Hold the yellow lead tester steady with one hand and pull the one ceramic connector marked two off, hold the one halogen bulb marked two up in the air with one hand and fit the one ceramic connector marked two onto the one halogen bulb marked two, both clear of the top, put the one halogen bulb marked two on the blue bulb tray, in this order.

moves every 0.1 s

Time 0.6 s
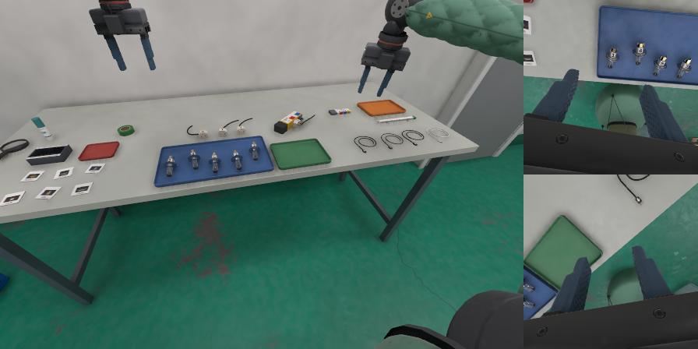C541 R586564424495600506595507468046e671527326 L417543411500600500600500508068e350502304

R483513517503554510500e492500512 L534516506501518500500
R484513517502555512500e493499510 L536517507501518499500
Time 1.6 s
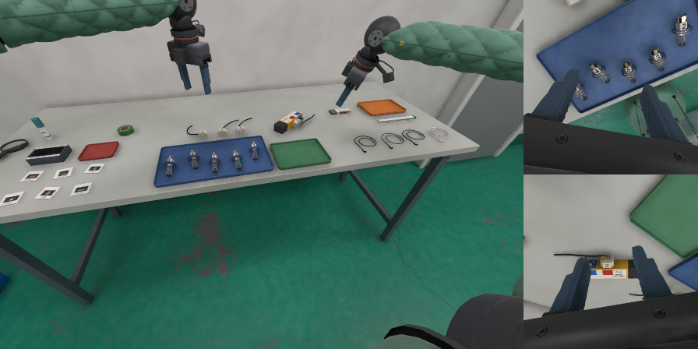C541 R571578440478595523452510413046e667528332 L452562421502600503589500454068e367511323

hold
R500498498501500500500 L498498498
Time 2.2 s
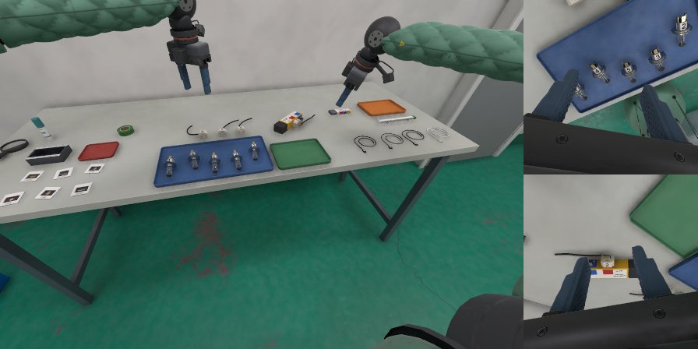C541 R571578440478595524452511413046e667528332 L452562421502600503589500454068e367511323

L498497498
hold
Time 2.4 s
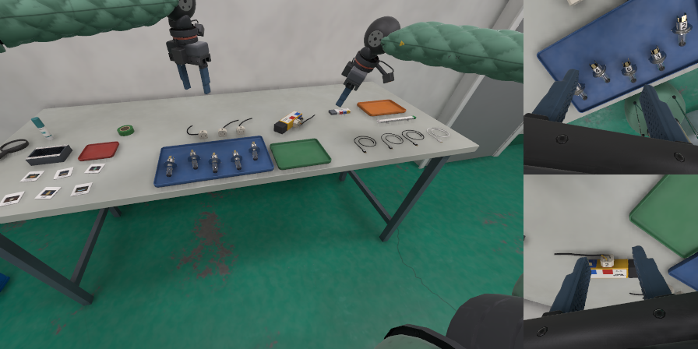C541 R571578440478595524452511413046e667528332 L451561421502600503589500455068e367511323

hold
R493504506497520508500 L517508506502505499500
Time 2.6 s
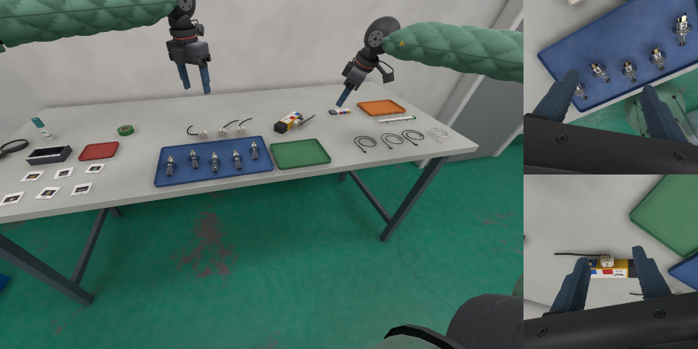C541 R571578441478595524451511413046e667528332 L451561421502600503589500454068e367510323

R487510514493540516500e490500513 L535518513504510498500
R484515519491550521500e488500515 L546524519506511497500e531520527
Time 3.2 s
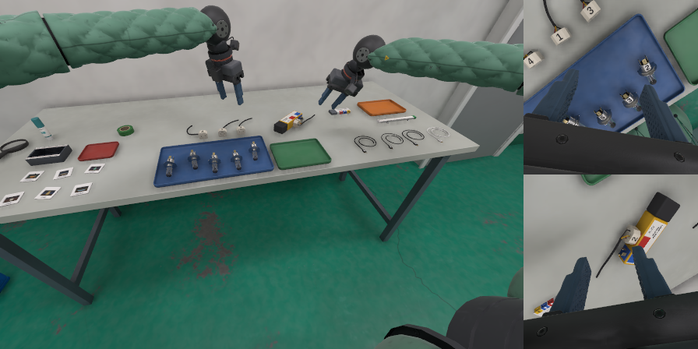C541 R561587451466589531407464500046e663529337 L478576434512598515580499440068e380520334

R483513517485547525500 L542520524510501493500
R484513517483547526500 L542521525511500492500e528527519
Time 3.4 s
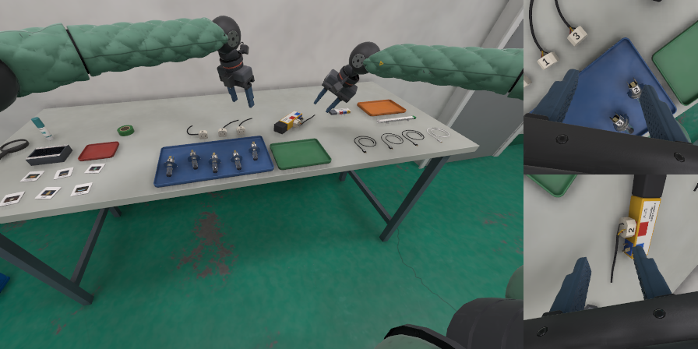C541 R558591455461586534420450534046e661530339 L487580439517596522580500439068e385524337

R484513517482545526500 L542521524511500492500e528524517
R484512517481545526500 L542520525511500492500e530527517
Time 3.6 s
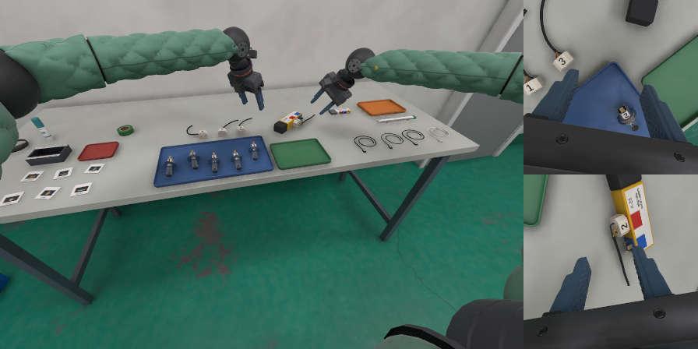C541 R555593458458584535439445557046e659531341 L493584443521594527579500439068e389527340

R484514515480543526500 L541519524510500492500e532527517
R485514514478544527500 L541520524510499492500e533528516
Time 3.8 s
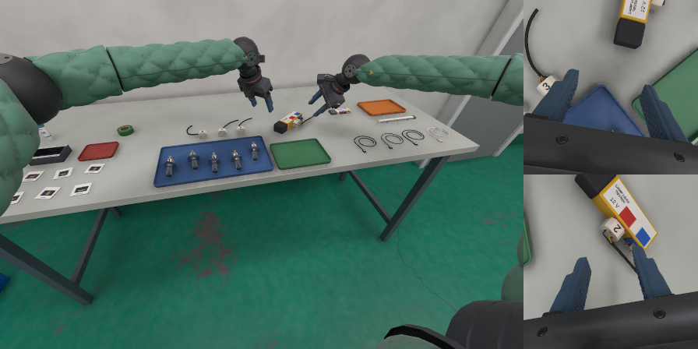C541 R551597462453580537480449584046e657532344 L504590450527590535579500439068e395532343

R485515513476544527500 L540519524510499492500e534529515
R488517511474544526500e482502518 L537522523509500493500e534532514
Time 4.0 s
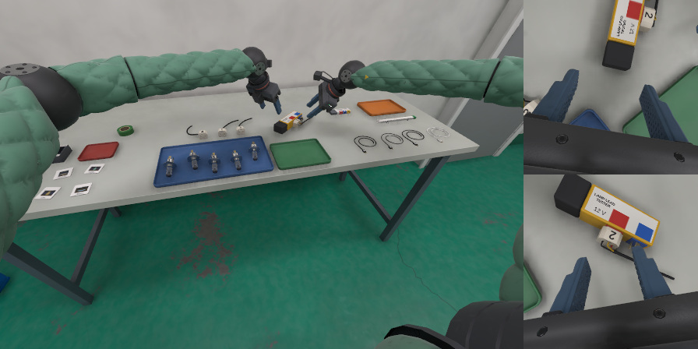C541 R548601465450578538515464592046e655532346 L512594455531586540580500439068e400536346

R490519509474543524500 L532525521508500494500e533531512
R490518506478536519500 L523531517506500496500e531531511
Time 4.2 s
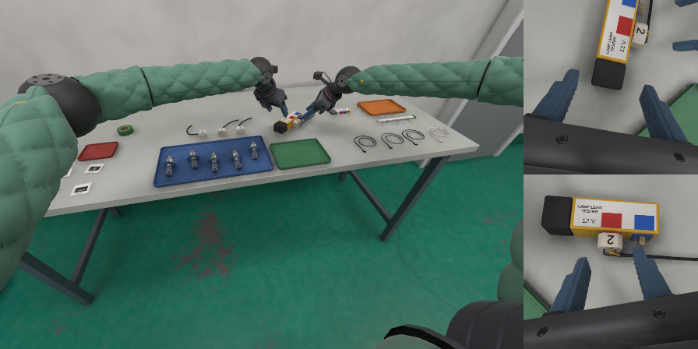C541 R546605467449577539547487587046e652531348 L518600459534583544580500439068e406541348

R492518504484524512500 L513531512e524530507
R495511501492512506500 L506521506e519521505
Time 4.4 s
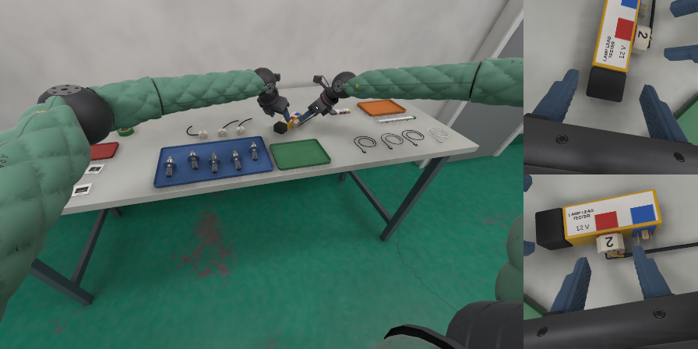C541 R545610468449577539559499580046e650531350 L521608462535582545579500439068e409547349

L501507501e512512503
Le510509503
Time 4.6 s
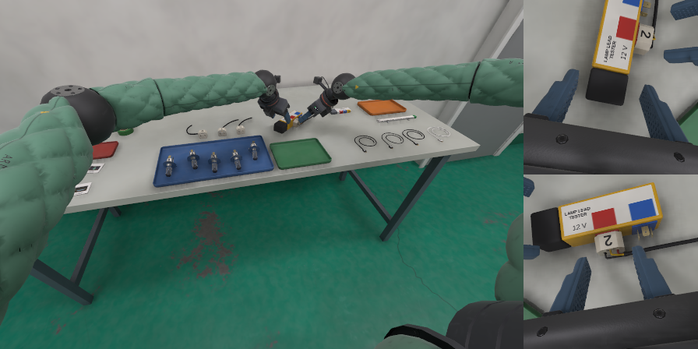C541 R545610468449577539561500580046e649531350 L521608462535582545579500439068e410547349

R499495498500500500500e494507507
Re494507507
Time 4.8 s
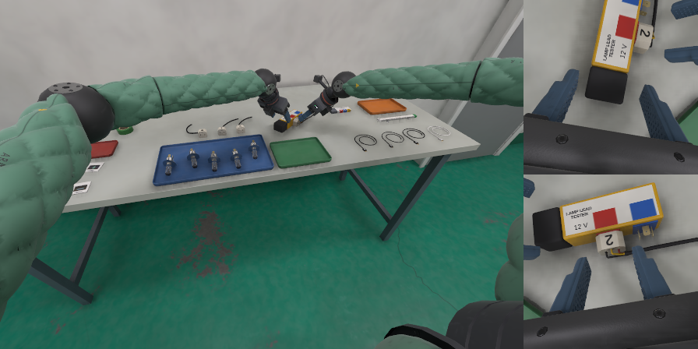C541 R545609468449577539561500580046e649532351 L521607462535582546580500439068e410546349

R499496500
hold
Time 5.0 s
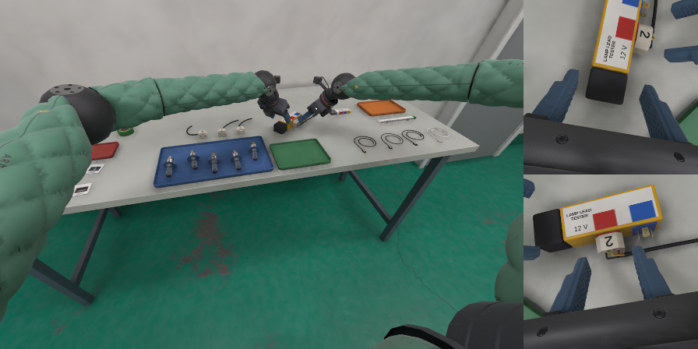C541 R545610468449577539561500580046e649531351 L521608462535582546580500439068e410546349

hold
R499497498
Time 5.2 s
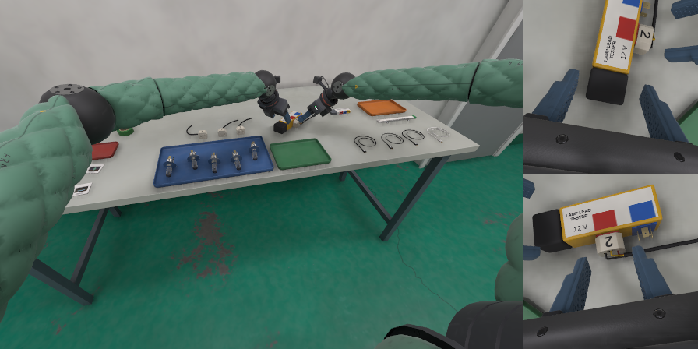C541 R545610468449577539561500580046e649531351 L521608462535582546580500439068e410546349

R499496497
hold
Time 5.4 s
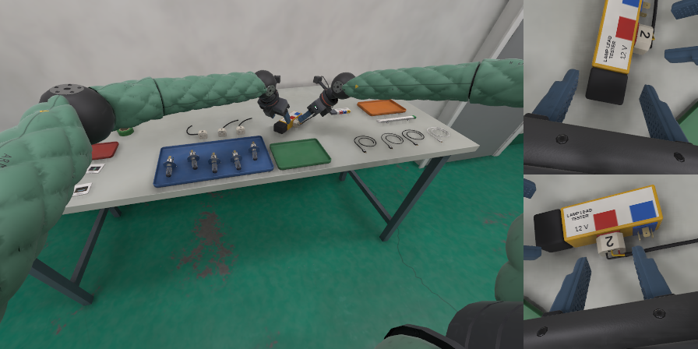C541 R545609468449577539561500580046e649531351 L521608462535582546580500439068e410546349

R499497498
hold
hold
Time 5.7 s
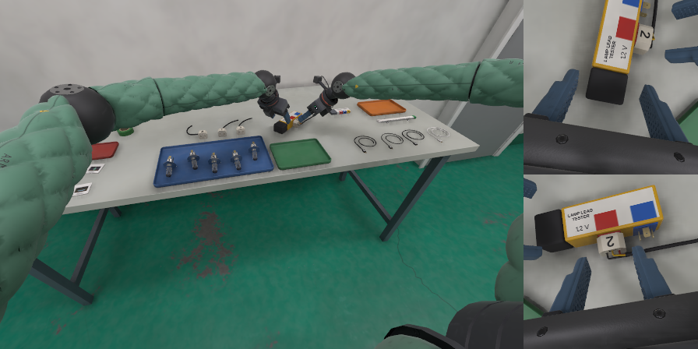C541 R545609468449577539561500580046e649531351 L521608462535582546580500439068e410546349

R495505502 L502506502
R491512506501501500500 L505513506
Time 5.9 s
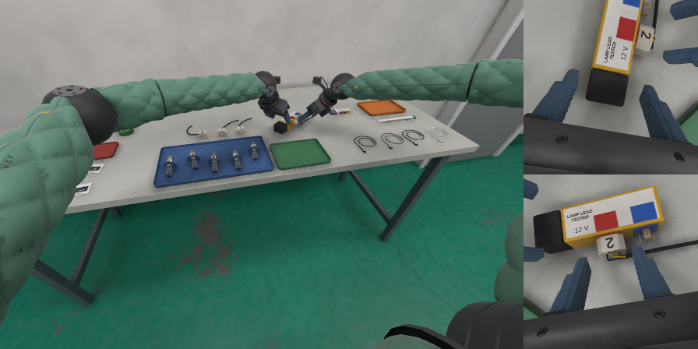C541 R544611469449577539561500580046e649531351 L521609463535582546580500439068e411547350

R489516507 L506518508
R490514507 L506517509
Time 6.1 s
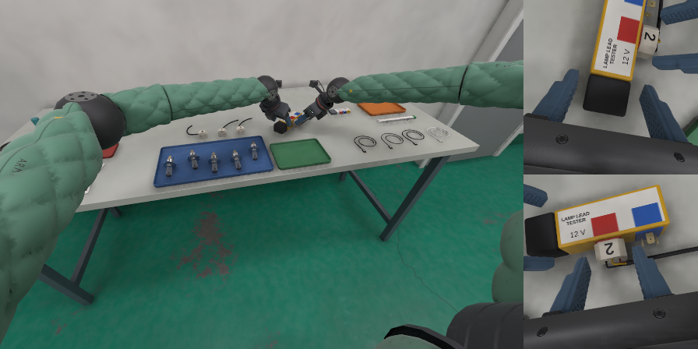C541 R542615471449576540561500579046e646532354 L523614465535582545580500439068e414550350

R492510505500500500500 L505516508
R493507503 L505515506
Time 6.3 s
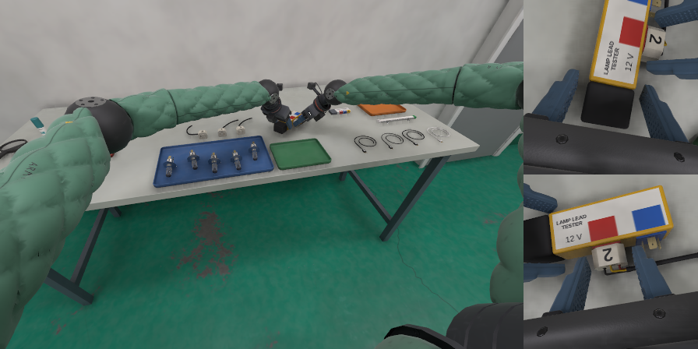C541 R540617472449577539561500579046e644533355 L524617467535582545579500439068e417553350

R495503501 L503508503
hold
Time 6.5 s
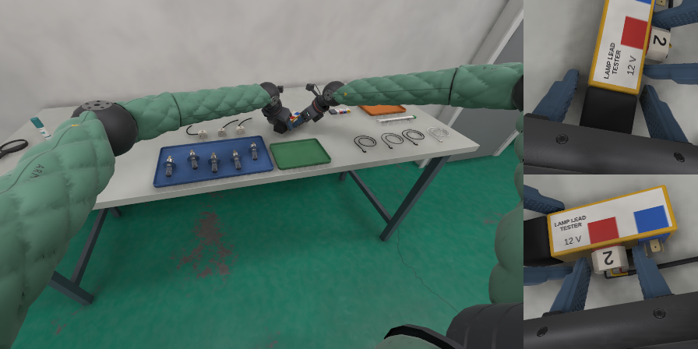C541 R539618472449577539561500579046e643534356 L525619467535582546580500439068e418555351

hold
R500497498500500500460 L499498498500500500460
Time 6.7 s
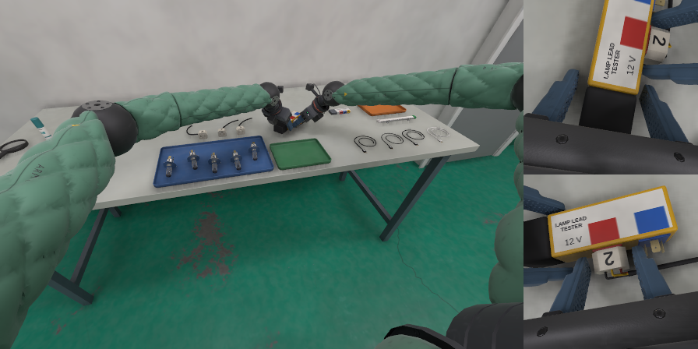C541 R539618472449576539561500579046e643534356 L525619467535582546580500439068e418555351

R500498498500500500460 L499498499500500500460
R499498499500500500460 L499498499500500500460
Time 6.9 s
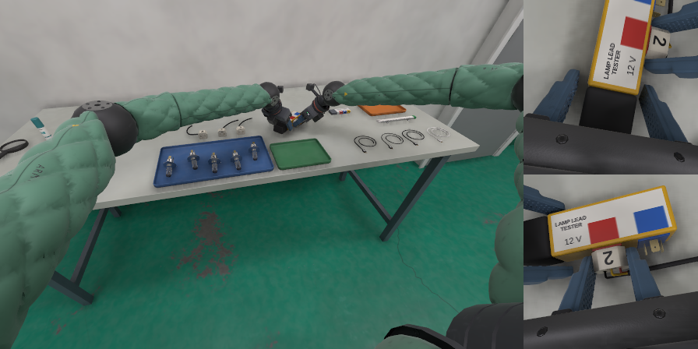C541 R539618472449576539561500579034e643534356 L525619468535582545580500439056e418555351

R499498499500500500490 L500498499500500500460
R499498499500500500490 L499498498500500500460
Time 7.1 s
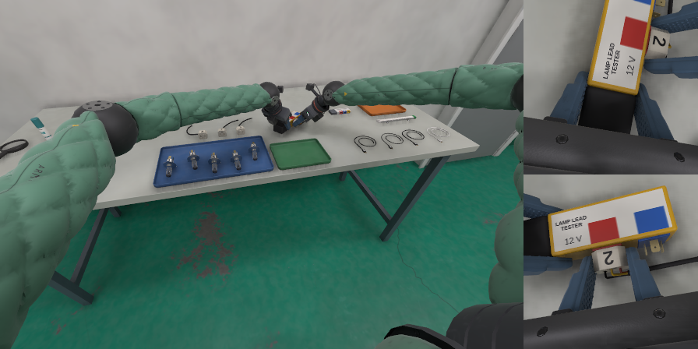C541 R539618472449576539561500579034e643534356 L525619468535582545580500439048e419555351

R499498498500500500490 L500498498500500500490
R500498498 L499498498500500500490
R502498497500501500500 L499498499500500500490
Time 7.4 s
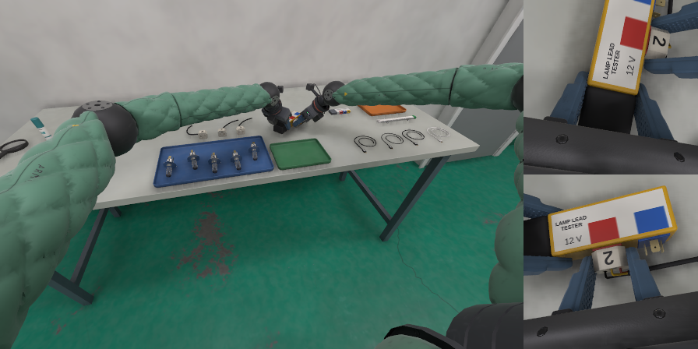C541 R539618472449576539561500579034e643534356 L525619468535582545580500439048e418555351

R504498495 L498498499500499500500
R507498493500502499500 L497498500500498500500
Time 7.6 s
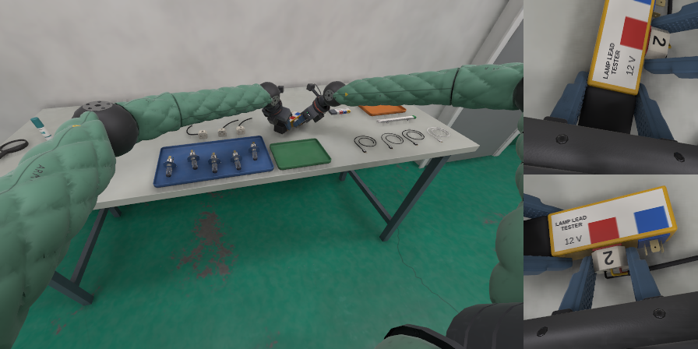C541 R540618472449576540562500579034e644534356 L525619467535582545579500439048e419555351

R509498491 L495498501501496500500
R509498491499502498500 L492498502
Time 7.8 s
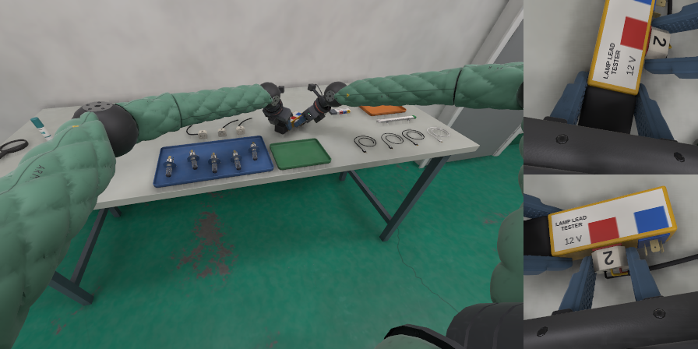C541 R541618471450576541563500578034e645533355 L526619467536582545579499438048e418555351

R509499491 L490499504501494501500
R510499491498501498500 L489499505
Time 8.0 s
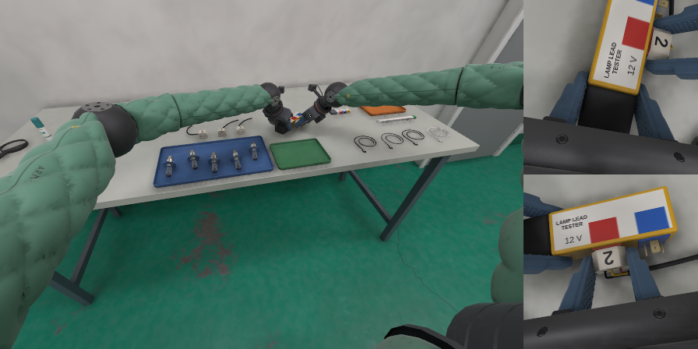C541 R541618470450576541563500577034e645533355 L526619466536582545578499438049e418556351

R511499491498501498500 L488498506501493501500
R511499492
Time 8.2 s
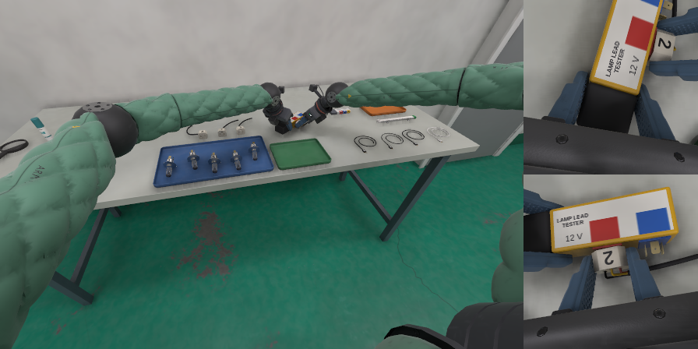C541 R542618469450577541564500577034e646533354 L526619466536582544579498438050e418556351

R510499493
R509499493498501498500
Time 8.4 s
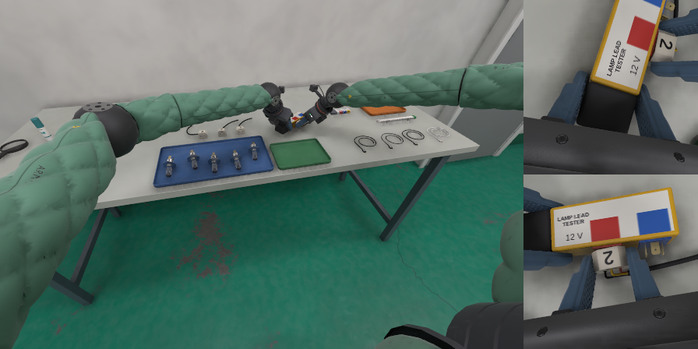C541 R542618469450576541564500577034e646533354 L526619466536582544579498438051e418556351

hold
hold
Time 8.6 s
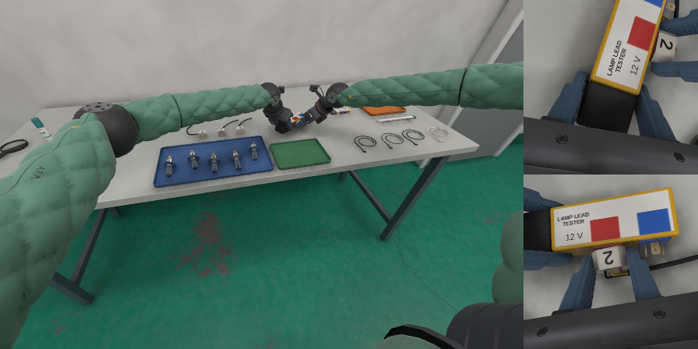C541 R542618469451577541564500577034e646532353 L526619466537582544579498438051e418556351

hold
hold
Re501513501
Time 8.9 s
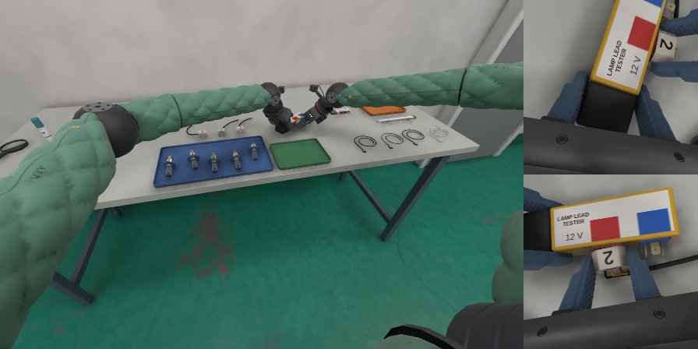C541 R542618469451577541564500577034e646532353 L526619466537582544579498438051e418556351

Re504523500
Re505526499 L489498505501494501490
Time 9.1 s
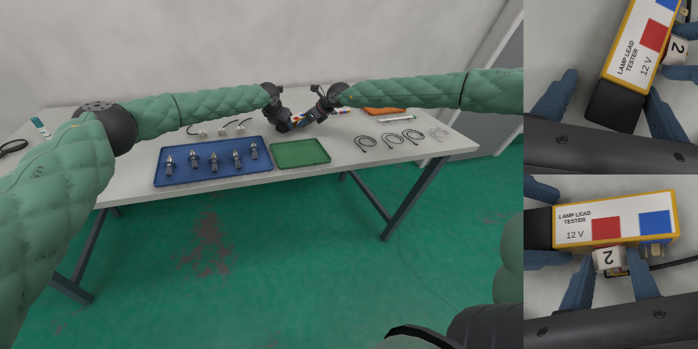C541 R544618468452577541565500576034e648535353 L525619468535582546581499441076e418555351

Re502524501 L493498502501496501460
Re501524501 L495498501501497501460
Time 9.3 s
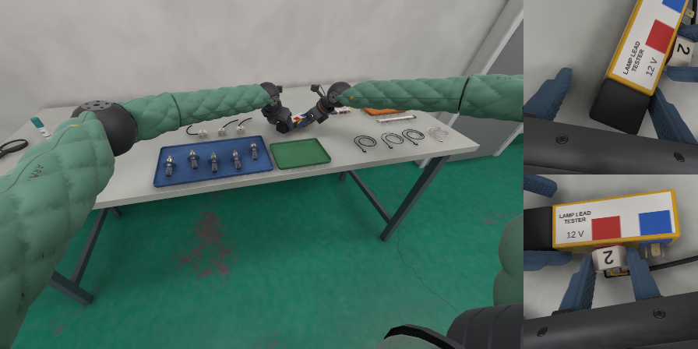C541 R544617468452578541565500576034e649539352 L525619467534582546581499442071e418555351

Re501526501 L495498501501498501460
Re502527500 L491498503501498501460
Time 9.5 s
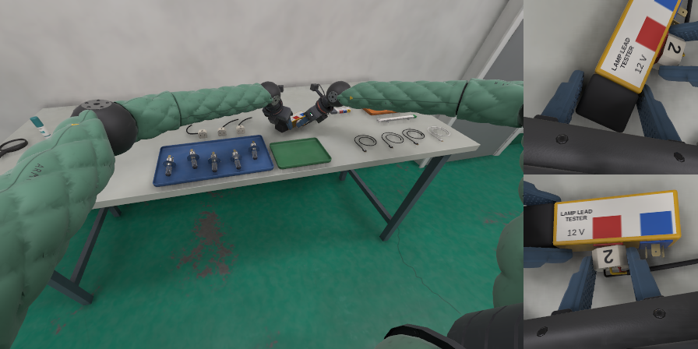C541 R543617469451577541565500576034e650543352 L525619467535582546581499441057e418555351

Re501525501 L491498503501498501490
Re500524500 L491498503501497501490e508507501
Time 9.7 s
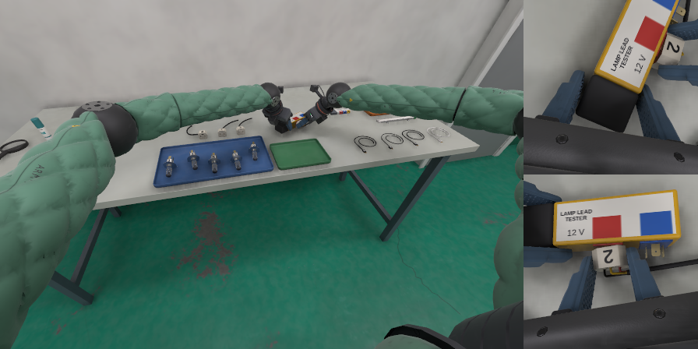C541 R543618469451577541565500576034e651548351 L525619467535582546581499441056e418555351

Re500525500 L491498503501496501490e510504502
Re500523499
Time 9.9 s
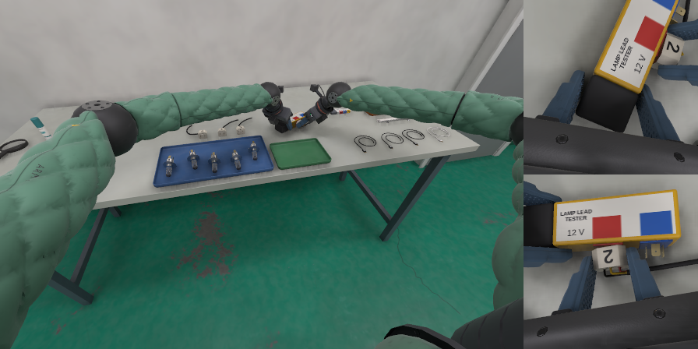C541 R543618469451577541565500576034e651553351 L525619467535582545581499441056e418555351

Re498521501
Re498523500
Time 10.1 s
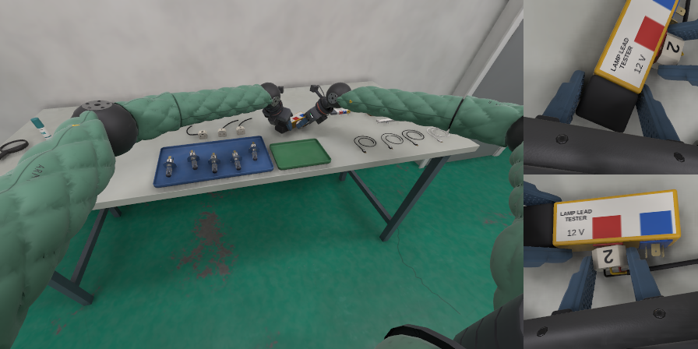C541 R543618469451577541565500576034e652556350 L525619467535582545581499441056e418555351

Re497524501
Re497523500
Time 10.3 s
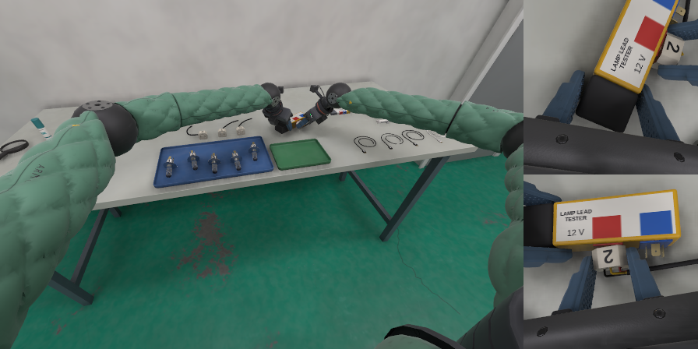C541 R543618469451577541565500576034e652560350 L525619467535582546581499441056e418555351

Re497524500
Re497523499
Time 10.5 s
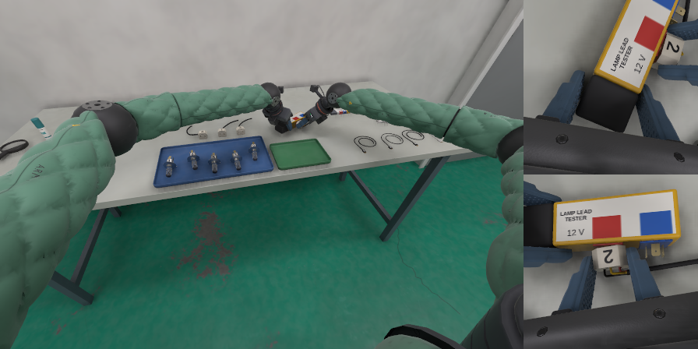C541 R543618469451577541565500576034e652564349 L525619467535582545581499441056e418555351

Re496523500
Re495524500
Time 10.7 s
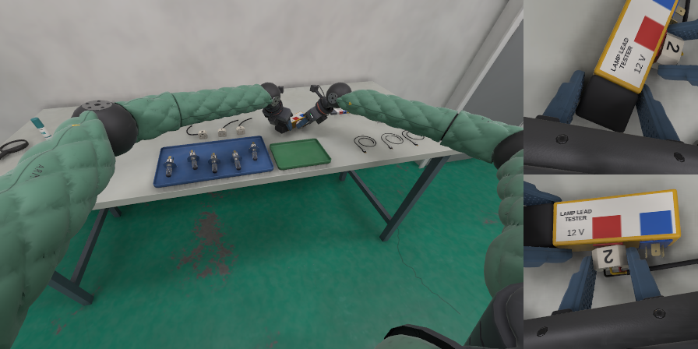C541 R543618469451577541565500576034e652568349 L525619467535582545581499441056e418555351

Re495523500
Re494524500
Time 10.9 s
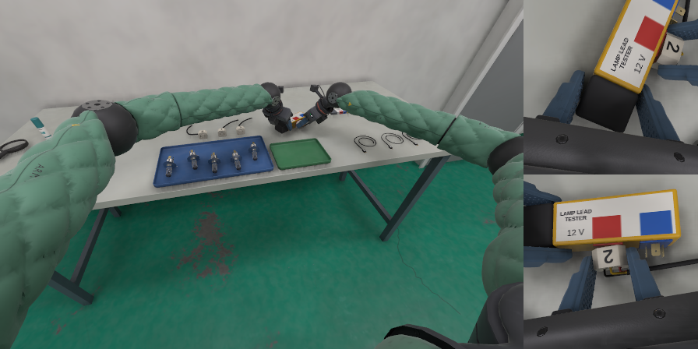C541 R543618469451577541565500576034e651572348 L525619467535582545581499441056e418555351

Re494522500
Re493524500
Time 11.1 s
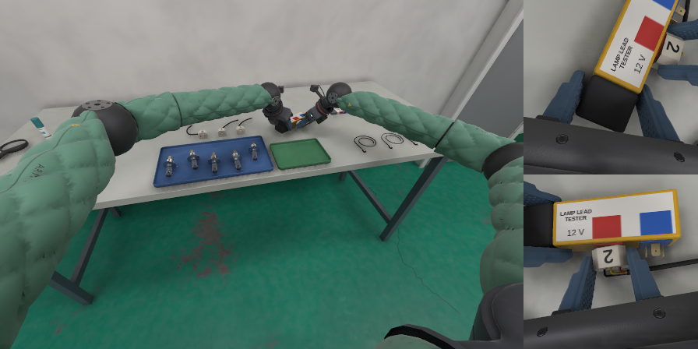C541 R543618469451577541565500576034e651577348 L525619467535582545581499441056e418555351

Re492525500
Re492526499
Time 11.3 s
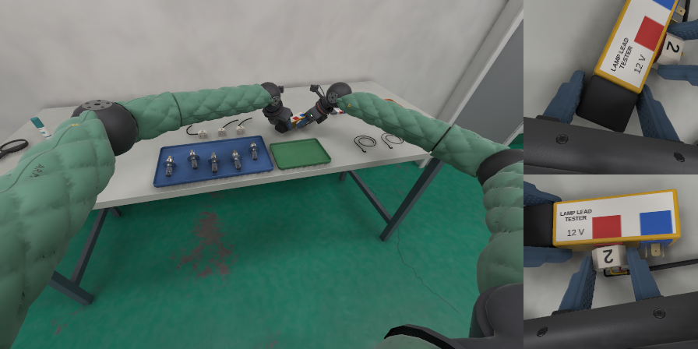C541 R543618469451577541565500576034e650581347 L525619467535582545581499441056e418555351

Re491525499
Re489527500
